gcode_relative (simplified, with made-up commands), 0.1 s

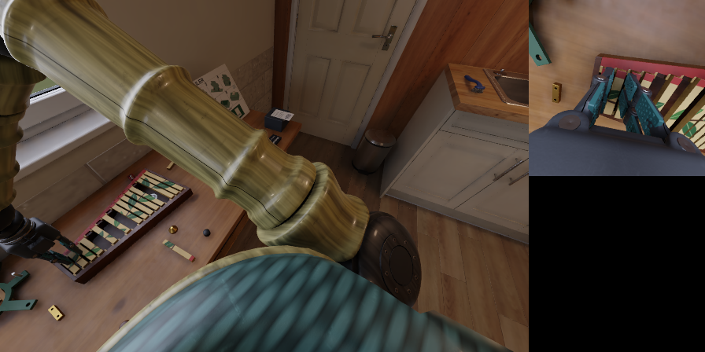R 679 225 798, 0 0 -100, 31 -95 0, 21. Base. Head -46 49. Camera 104 -56 1393, 46 -47 -76, -72 -70 0

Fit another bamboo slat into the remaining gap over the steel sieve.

G91 G1 X0.2 Y-0.1 Z4.3 A0.0 B0.0 C-0.5 S31.1
